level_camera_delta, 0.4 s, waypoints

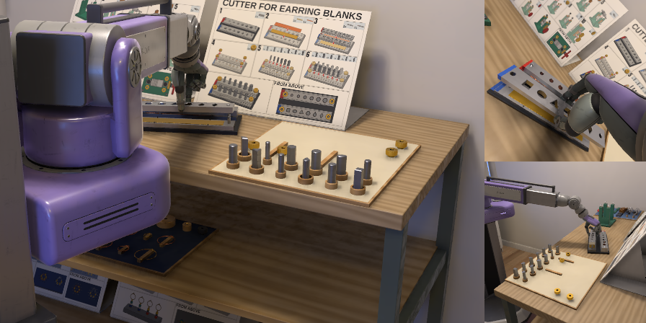R -133 559 1788, -2 100 0, 11 0 99, 28, tips 15 25 122, 24 68 123, 7 68 123, -8 28 64, -17 31 56. Base. Camera 626, 0 37 93, 100 -1 0

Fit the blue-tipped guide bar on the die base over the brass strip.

R502503499500496503485t504531487i498483496m499483493r500500499l500500500
